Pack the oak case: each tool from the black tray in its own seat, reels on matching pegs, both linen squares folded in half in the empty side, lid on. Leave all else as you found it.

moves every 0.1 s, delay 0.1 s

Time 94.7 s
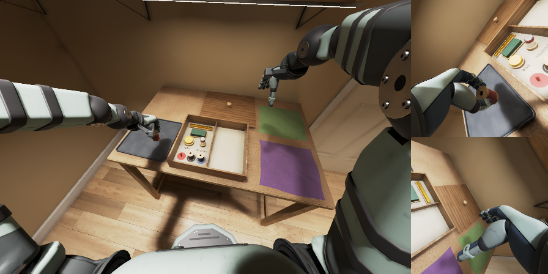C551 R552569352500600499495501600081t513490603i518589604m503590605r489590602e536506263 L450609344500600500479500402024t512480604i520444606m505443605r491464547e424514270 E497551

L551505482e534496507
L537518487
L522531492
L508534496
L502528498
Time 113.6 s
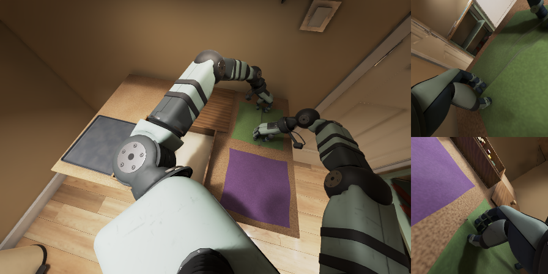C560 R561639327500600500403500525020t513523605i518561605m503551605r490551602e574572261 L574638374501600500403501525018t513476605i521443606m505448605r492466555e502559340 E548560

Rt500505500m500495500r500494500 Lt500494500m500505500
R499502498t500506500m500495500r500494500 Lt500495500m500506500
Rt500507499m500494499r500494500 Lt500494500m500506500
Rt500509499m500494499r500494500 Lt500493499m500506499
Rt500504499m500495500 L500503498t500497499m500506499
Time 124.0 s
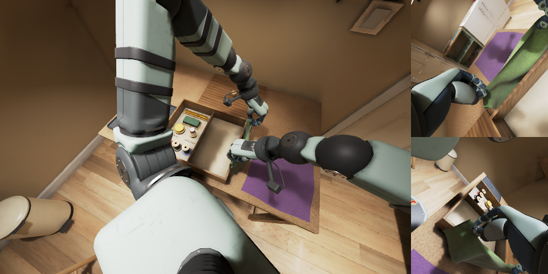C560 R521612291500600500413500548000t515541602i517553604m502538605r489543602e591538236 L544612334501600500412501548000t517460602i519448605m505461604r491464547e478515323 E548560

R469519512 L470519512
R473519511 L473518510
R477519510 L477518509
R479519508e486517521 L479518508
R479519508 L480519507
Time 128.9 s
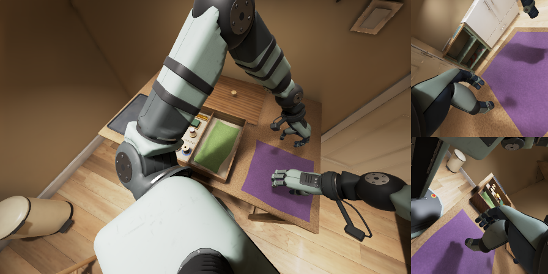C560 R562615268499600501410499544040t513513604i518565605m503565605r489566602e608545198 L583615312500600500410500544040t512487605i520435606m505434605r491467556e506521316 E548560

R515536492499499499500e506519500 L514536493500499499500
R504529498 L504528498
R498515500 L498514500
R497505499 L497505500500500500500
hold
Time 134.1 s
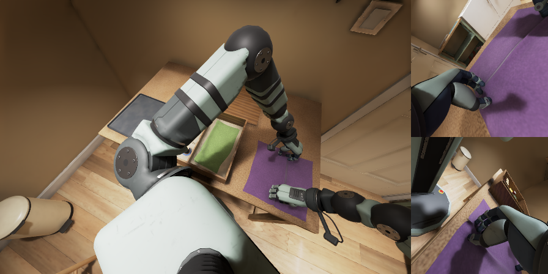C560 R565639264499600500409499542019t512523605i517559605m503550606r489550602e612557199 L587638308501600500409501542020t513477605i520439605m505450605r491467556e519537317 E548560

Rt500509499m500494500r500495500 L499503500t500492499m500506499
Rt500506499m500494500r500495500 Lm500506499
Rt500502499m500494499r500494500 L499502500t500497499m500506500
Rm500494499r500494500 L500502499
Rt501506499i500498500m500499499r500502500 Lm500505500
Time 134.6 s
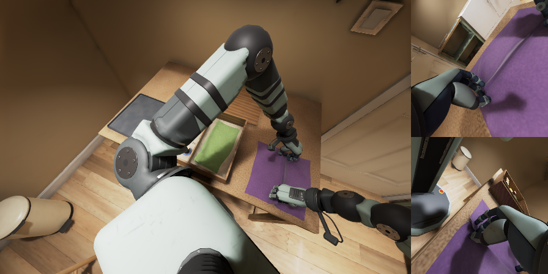C560 R564639264500600500409500542010t512528605i517559605m503542606r489542603e612557199 L587638308501600500409500542014t513475605i520439605m505458605r491467556e519537317 E548560

Rt501513496i500495499m501498498 Lt500493499i499501500m500501499
Rt502519494i500492498m501497498 Lt501486496i499505499m499503497r500500498
R499502500t502518493i500492498m501495498 L498502500t502480494i499508499m499505496
L499503500r500500497
R499502499 Lt501487495
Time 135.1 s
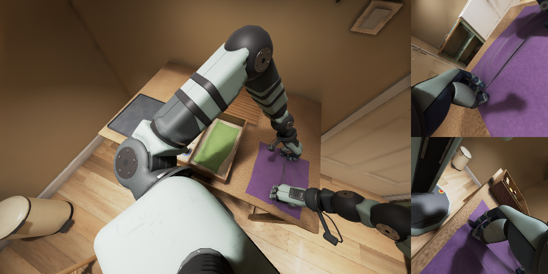C560 R564639264499600500409499542000t514536603i517552604m503542605r489545602e611557199 L587638308501600500409501542000t514465603i519445604m505460604r491467554e519537317 E548560

Rt500512495 Lt500492497i500503500m500505498r500500498
Li500503499r500500498
Lt499494498r500500498
Rt500512495i500497499r500499500 Lt499494498i499504499m499503499r500500498
Lt499494498i499504499m499503499r500500498
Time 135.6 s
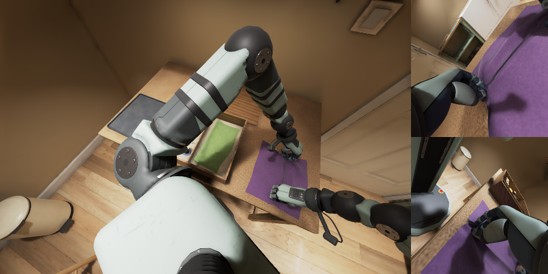C560 R564639264499600501409499542000t515536603i518552604m503542605r489545603e611557199 L587638308501600500409501542000t515459601i520446604m505465602r491466551e519537317 E548560

Lr500499498
Lr500499498
hold
Lr500499499
Lr500499499
L498501501
R499501499 Lr500499499
R499500500 L498500500
R499499500 L498498500
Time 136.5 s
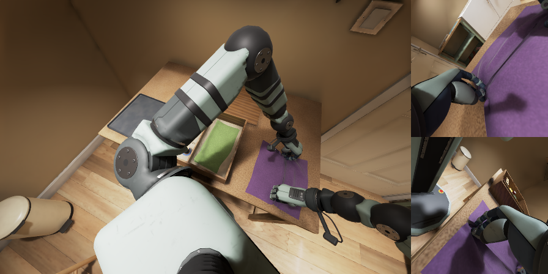C560 R564639264499600501409499542000t515537603i518552604m503542605r489544603e611557199 L587638308501600500409501542000t515456600i519446604m504468601r491464547e519537317 E548560

R500497500 L499497500
R499495500m500494497 L499495499
R499492500 L498492498
R499490500 L498489499
R499488500 L499487500
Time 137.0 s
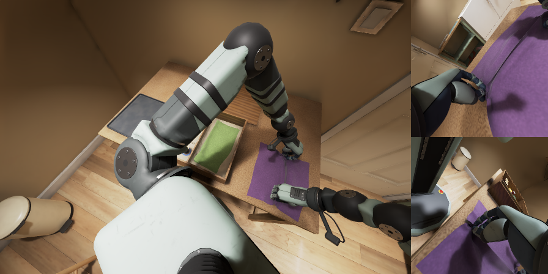C560 R564636264499600500409499542000t516540601i518553604m503540605r489544603e611555198 L586636307501600500409501542000t514455600i519448604m504468601r491464547e518534316 E548560

R499489500 L499489500t499510505i501498502m501494504r500502509
R499494500 Lt499508505i501500502m501495504
Lt499506504i501501501
Lt498501502i500505500
L499499500t498499501i500506500
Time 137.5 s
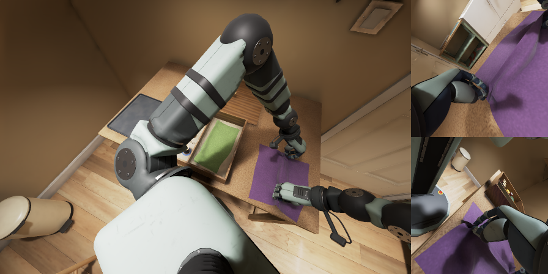C560 R564633264500600500409500542000t516541601i518553604m503540604r489544603e611554198 L586633307501600500409501542000t515460603i520447606m505464604r491466555e517532316 E548560

Lt498504501i500506500m501494501
Li500507499
Li500508499
Lt498500499i499503499m500497500
Lm500498501r500500499
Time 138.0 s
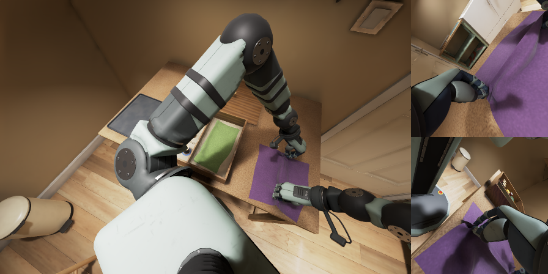C560 R564633264499600500409499542000t516541601i518553604m503540604r489544603e610554198 L586632307501600500409501542000t515461604i521453606m505462604r491466556e517532316 E548560

Lm500498501r500500498
Lt498497499i499502499m500499501
Lr500500498
Lr500500498
L499501500t499499500i500502499m500498501r500500498
L499505499t498509501i500495500m501489502r500500499
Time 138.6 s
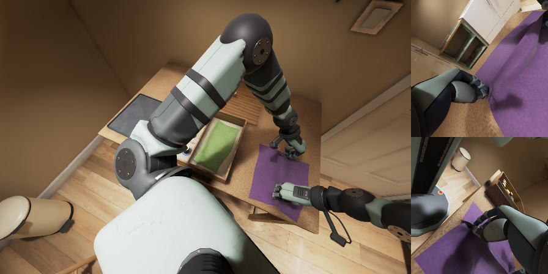C560 R564633264499600500409499542000t516541601i518553604m503540604r489544603e610554198 L586633307501600500409501542000t514460604i520453606m505462604r491466553e517532316 E548560

L498509499t498523502i501484501m501480503r500500502
L498511499t498527501i501483500m501472502r500500503
L499509499t499524499i500483499m500480500
L499505500t500514499i499490499m500486499
R499501499 L499501500
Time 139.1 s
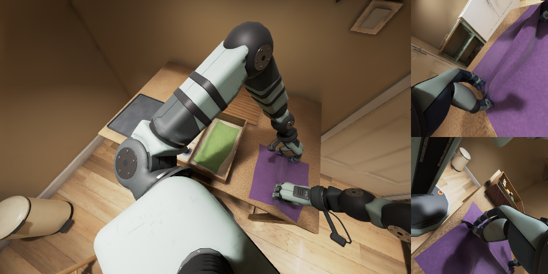C560 R564633264499600500409499542000t516541601i518553604m503540604r489544603e610554198 L586637307501600500409501542039t513486605i521434606m506435606r491466555e518535316 E548560

R498505499 Lm500496500
R497508498
R498506499
hold
hold
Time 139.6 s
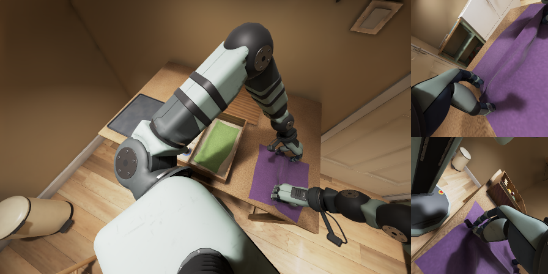C560 R564636264499600500409499542000t516541601i518553604m503539604r489544603e611555198 L586637307501600500409501542048t513491605i520431605m506430605r491466555e519536316 E548560

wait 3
L499501500
L499503500
L499503500
L499503500
L499503500
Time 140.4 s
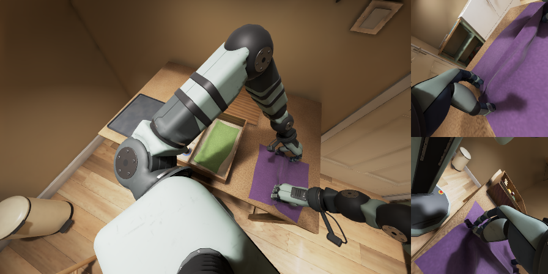C560 R564636264499600500409499542000t516541601i518553604m503539604r489544603e611555198 L586638307501600500409501542048t513491605i520431605m506431605r491466555e519536317 E548560

hold
Li500499500
L498503500m499499500
hold
Lt500499500
Li501498500
Li501500500
Lt500496500i500504500m500504500
Lt500495500i500505500m500505500
hold
Li500505500m500505500
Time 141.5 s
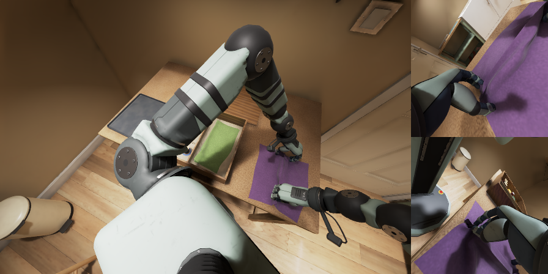C560 R564636264499600500409499542000t516541601i518553604m503539604r489544603e611555199 L586638307501600500409501542045t513491605i520432605m505433605r491466555e519536317 E548560

Lt500495500i500505500m500505500
L498502500i500505500m500505500
Lt500495500i500505500m500505500
L498503500t500495500i500506500m500505500
Lt500495500m500505500
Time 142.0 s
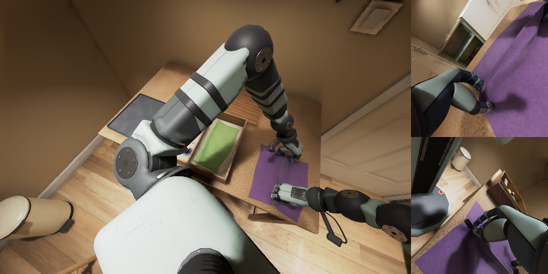C560 R564636264499600500409499542000t516541601i518553604m503539604r489544603e611555198 L586638307501600500409501542037t513488605i520436606m505440605r491466555e519536317 E548560

Lt500495500i500506500m500505500
Lt500494499i499507499m500505500
Lt500494499m500505500
Lt500494500i499507500m500505500
Li500505500m500505500
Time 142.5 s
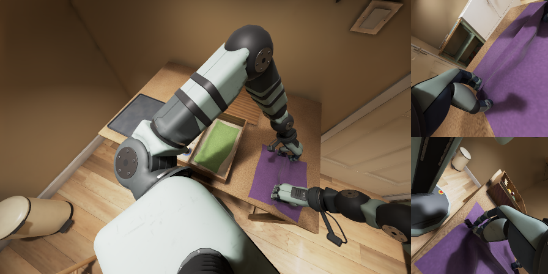C560 R564636264499600500409499542000t516541601i518553604m503539604r489544603e611555198 L587638307501600500409501542025t513482604i520441605m505448605r491466555e519537317 E548560

Lt500496500i500505500m500505500
Lt500495500i500507499m500505500
Lt500494500i500507500m500505500
Lt500494500i500507500m500505500
L497503500t500493500i500506500m500505500
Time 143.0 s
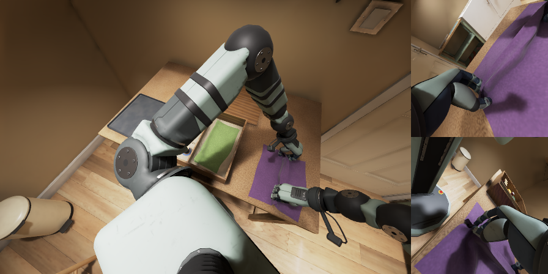C560 R564636264499600500409499542000t516541601i518553604m503539604r489544603e611555199 L587638307501600500409501542014t513478605i520446606m505455605r491466555e519536317 E548560

Lt500493500i500508499m500505500
Lt500494500i499503499m500505500
Lt500494500
Lt500493499
L497503500t500492499m500501499
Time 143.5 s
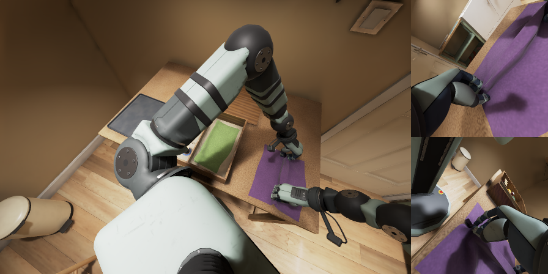C560 R564636264499600500409499542000t516541601i518553604m503539604r489544603e611555199 L587638307502600500409501542002t513470605i520451605m505460606r491466555e519536317 E548560

Lt500494498i500501499m500503498
Lt501488496i500505499m499506497r500500499
Lt501482493i499508498m499510495r500500498
Lt502479492i499509497m499511494
Lr500500498
Lt501481492r500500498
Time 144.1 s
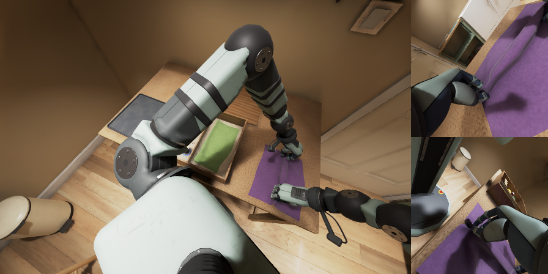C560 R564636264499600500409499542000t516541601i518553604m503539604r489544603e611555199 L586638307501600500409501542000t513467605i520454605m503460606r491466553e519536317 E548560

Lr500500498
Lr500500498
L499499500500500500500i498506498r500500498
L499500500r500500498
L498501500r500499498
Lr500499498
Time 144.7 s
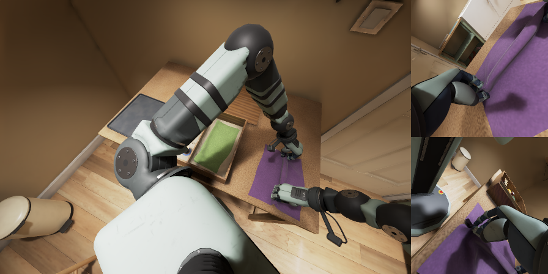C560 R564636264499600500409499542000t516541601i518553604m503539604r489544603e611555198 L586638307501600500409501542000t514467605i520454605m504460606r491466550e519536316 E548560

L498499500r500499498
L498498500
L498496500r500499499
L499493500r500499499
L499490499
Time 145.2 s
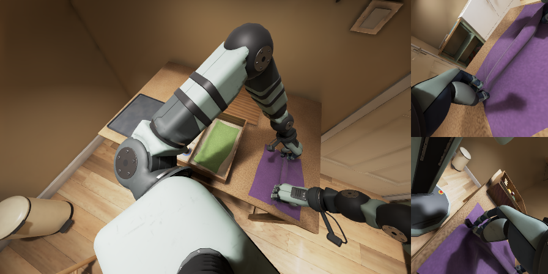C560 R564636264499600500409499542000t516541601i518553604m503539604r489544603e611555198 L586637307501600500409501542000t514467605i519454605m504460606r491464547e518536316 E548560

L499487499
L499486500
L499489500
hold
hold
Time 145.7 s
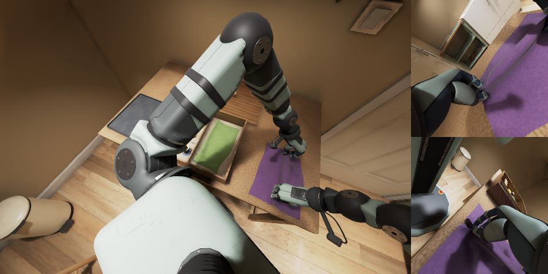C560 R564636264499600500409499542000t516541601i518553604m503539604r489544603e611555198 L586632307501600500409501542000t515466605i519454605m504460606r491464547e517532315 E548560

hold
hold
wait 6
R499488500 L499490500
R499475500 L499479500
R498460499 L499466500500500500500
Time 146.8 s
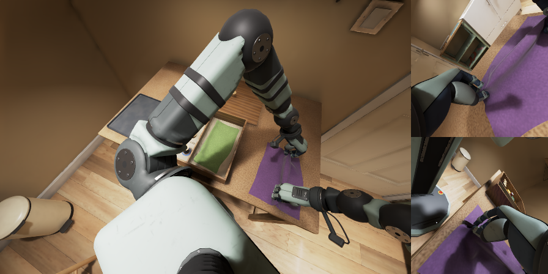C560 R564633264499600500409499542000t516541601i518553604m503539604r489544603e610554198 L586629307501600500409501542000t515465604i519454605m504462605r491464547e516531315 E548560

R497451499 L498458499
R498446500 L498454500
R499448500 L499455500
R499459500e494486491 L499464500
R499471500e497493495 L499473500
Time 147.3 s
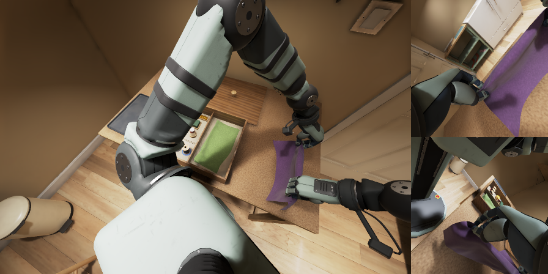C560 R564608264500600500409500542000t516541601i518553604m503539604r489544603e607542191 L586608307501600500409501542000t516465604i519453605m504463605r491464547e508519311 E548560

R499485500500500501500e499498498 L500485500
R499495500
hold
Lt499484493
hold
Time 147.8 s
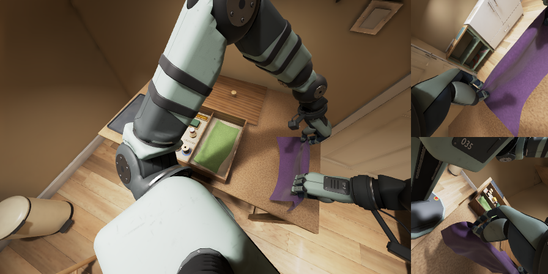C560 R564602264499600500409499542000t516541601i518553604m503539604r489544603e606540189 L586603307501600500409501542000t516465604i519453605m504463605r491464547e505516309 E548560

hold
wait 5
R489500507 L489500507500501500500
R478501516500501499500 L478501514
R467502525500502499500 L468502523500502500500
R460502530500503500500 L462502528500502500500
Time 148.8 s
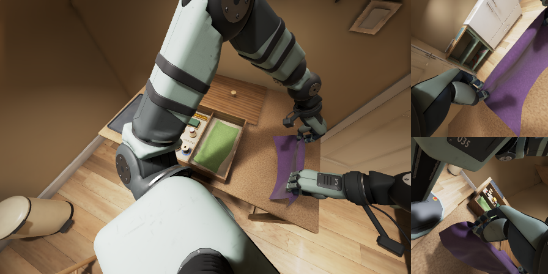C560 R560603267500600500410500543000t516541601i518553604m503539604r489544603e605539194 L582603310501600500410501543000t516465604i519453605m504463605r491464547e502515311 E548560

R458502531501503500500 L460502529499503500500
R458503531501503500500e490498547 L460503528
R458504530e487500548 L460504527500502501500
R460506528501502500500e485501545 L461506525500502501500
R463509522 L463509521500502500500
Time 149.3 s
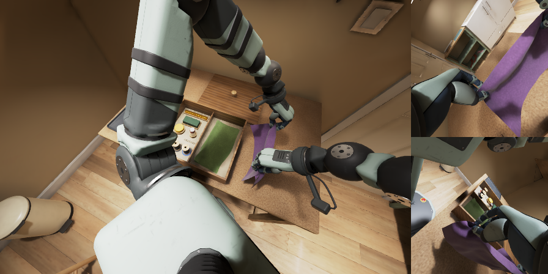C560 R539605282500600500412500547000t516541601i518553604m503539604r489544603e601536217 L562605324501600499412501547000t516465604i519453605m504463604r491464547e489514318 E548560

R466512517 L466512517
R467515515 L468515514
R468517514 L468516513
R468518514 L468517513
R468518513 L469518512
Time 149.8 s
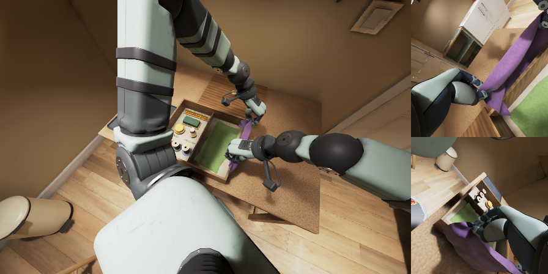C560 R521612292500600500412500548000t516541601i518553604m503539604r489544603e592538237 L544612334501600500412501548000t516465604i519453605m504463604r491464547e479515323 E548560

R472518511e482515527 L472518511
R476519509 L475518509
R479519508 L479518508
R479519508 L479519507
R480517508 L480517508
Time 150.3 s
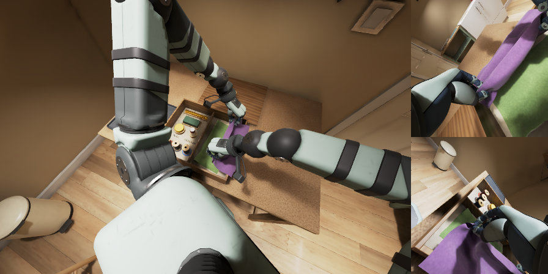C560 R507622298500600500412500548000t516541601i518553604m503539604r489544603e582545250 L530622340500600499412501548000t516465604i519453605m504463604r491464547e474519328 E548560

R481515507 L481515507
R483513506 L483512506
R485511505 L484510505
R486508505 L486508505
R487506504 L488506504
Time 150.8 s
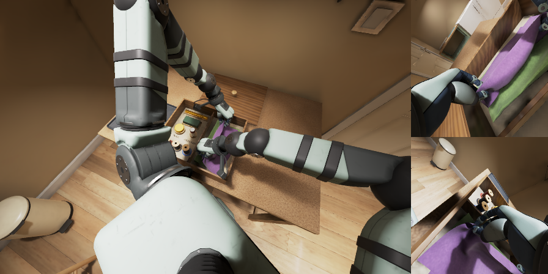C560 R497630302500600500412500548000t516541601i518553604m503539604r489544603e574550258 L520630344500600500412500548000t516465604i519453605m504463604r491464547e471524332 E548560

R492504502 L492503502
R497501500
hold
hold
hold
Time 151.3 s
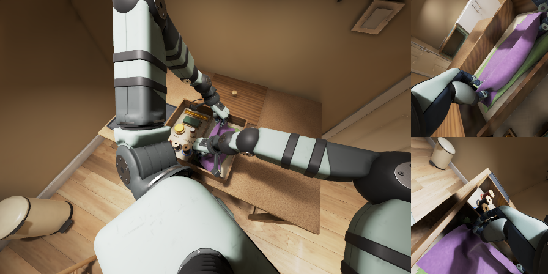C560 R494632304500600501412500548000t516541601i518553604m503539604r489544603e571552260 L517632346500600500412500548000t516465604i519453605m504463604r491464547e470525334 E548560

hold
R501499498 L501499498
hold
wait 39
R501499498t499507497 L500499498
R502499498t498501499i500497500m501502500r500503500 L501498498t498491496i499503498m501501498r500501502
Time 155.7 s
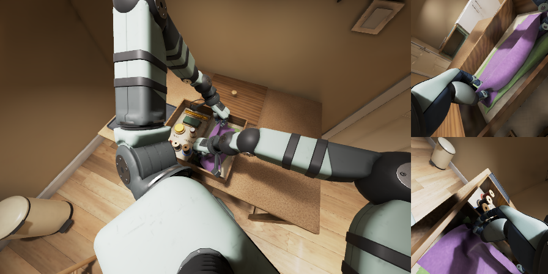C560 R494632303500600501412500548000t516541601i518553604m503539604r489544603e571551260 L517632346500600500412500548000t516465604i519453605m504463604r491464547e470525333 E548560

R503499497t497491502i500499501m500509501r500507500 L502498498t497502499i500498499m501490500r500501504
R503499497t497485503i500500501m500511500r500507499 L502498498t497509500i501494500m501485501r500502508
R503499498t497484503i500500501m500513501r500507500 Lt496511501i501494501m501484501
R502499498 Lt497511501m500487501
R501499498t499495501m500504501 Lt499505501m500495501
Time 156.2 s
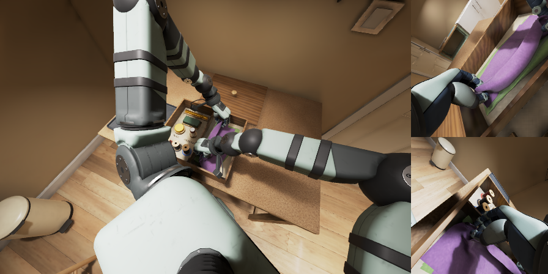C560 R495631303500600501412500548009t513529604i518553605m503549604r489551602e572551259 L518631345500600500412500548008t513470604i520448605m505450605r491466554e470525333 E548560

R500497498t500499500 L500497499t500501500i499500500m500500501r500500501
R500487499 L500487498i500501500m500502500
R500475498t500501500e503489495 L499475498
R503461496 L495462499
R510455493500502500500 L490457500500499500500t500502500i500498500m500498500e478479478
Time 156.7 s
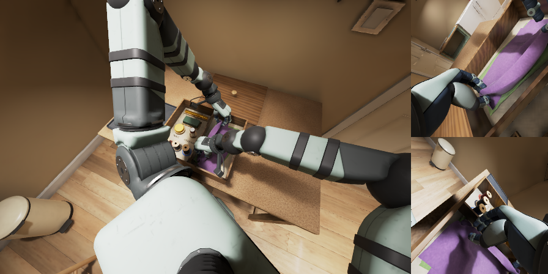C560 R496626302500600501412500548015t513525604i518553605m503554605r489553602e573548258 L518626345500600500412500548015t513475604i520447606m505447605r491466555e469521330 E548560

R525463487500507500500 L482467501500492500500t500505500i500494500m500495500e473483479
R539476480500511500500 L474481502500485500500t500509500i500491500m500491500e479486481
R547487477500513500500 L468491504500481500500t500511500i500489500m500490500e489488483
R549492476500514500500 L465496505500481500500t500511500i500489500m500489500e497489485
R550494476499514500500 L462498505500480500500t500508500e500491488
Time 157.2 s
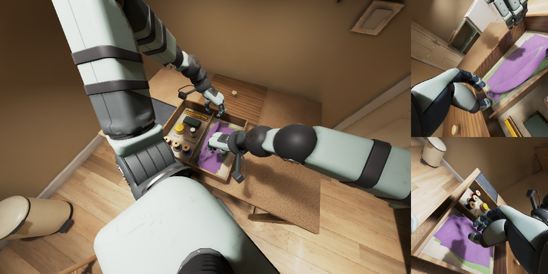C560 R513611295500600501421500562015t513526604i518553605m503554605r489553602e590538239 L505612347501600500404501528034t513484604i520437606m505437605r491466556e458511318 E548560

R548494476499513500500 L461498504500481500500e503493490
R549494475500513500500 L460498505500481500500e504495493
R549494475500513500500 L461498505500481500500e505497496
R550494475500513500500 L462498505500480500500e506498499
R549494476499513500500 L462498505500481501500e507500502
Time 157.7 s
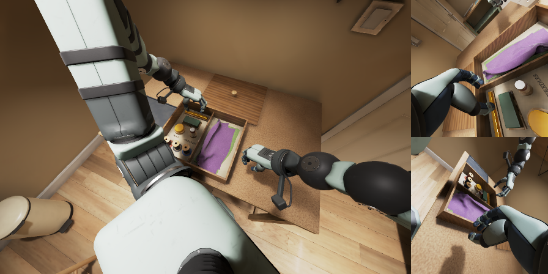C560 R537608284500600501437499578015t513526604i518553605m503554605r489553602e601538219 L487612350501600500400501497046t513490604i520432606m505431605r491466556e459508314 E548560

R549493476500513500500 L462498505500481501500e506502505
R550494475500513500500 L461498505500481500500e505504507
R549494474499513500500 L461498505500481500500e503507510
R548494475499513500500 L461498505500481500500e502508512
R549493476500514499500 L461498505500480500500e501509514
